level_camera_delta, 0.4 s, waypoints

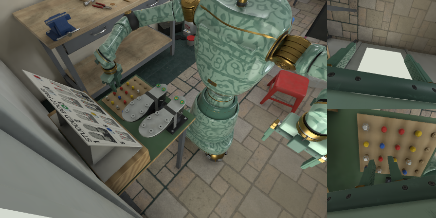R -261 720 649, 1 100 0, 41 -1 91, 29. L 343 523 216, 0 100 0, 69 0 -73, 110. Base. Camera 830, -2 82 58, 100 2 0

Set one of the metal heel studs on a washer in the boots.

R426557504500479501500 L500500500
